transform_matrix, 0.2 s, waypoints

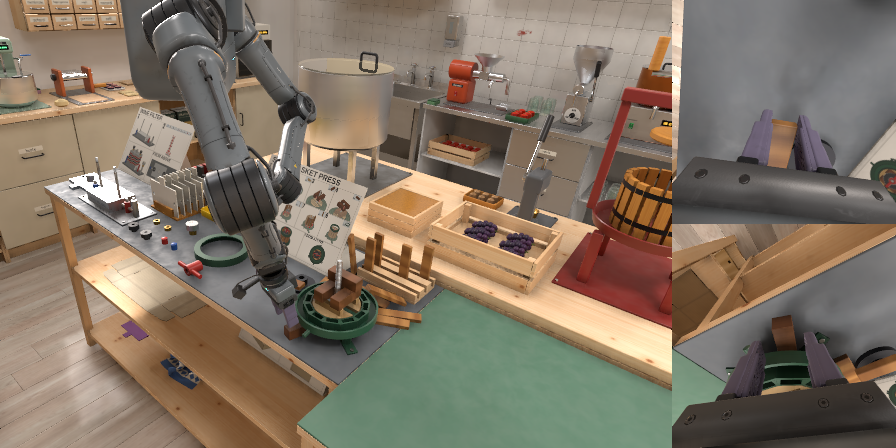R 222 -206 74, 23 14 -96, -50 87 1, 48. L 158 19 59, 0 0 -100, 56 83 0, 29. Base. Camera 226 -1131 817, 10 88 -46, 99 -9 5
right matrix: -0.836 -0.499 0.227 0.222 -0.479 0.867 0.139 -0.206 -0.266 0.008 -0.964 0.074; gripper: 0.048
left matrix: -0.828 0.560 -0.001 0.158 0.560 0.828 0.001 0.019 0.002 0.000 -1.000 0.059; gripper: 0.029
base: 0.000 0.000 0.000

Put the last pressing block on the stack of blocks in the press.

right matrix: -0.841 -0.493 0.222 0.223 -0.475 0.870 0.133 -0.207 -0.258 0.006 -0.966 0.075
left matrix: -0.828 0.561 -0.003 0.157 0.561 0.828 0.004 0.018 0.005 0.002 -1.000 0.060; gripper: 0.000
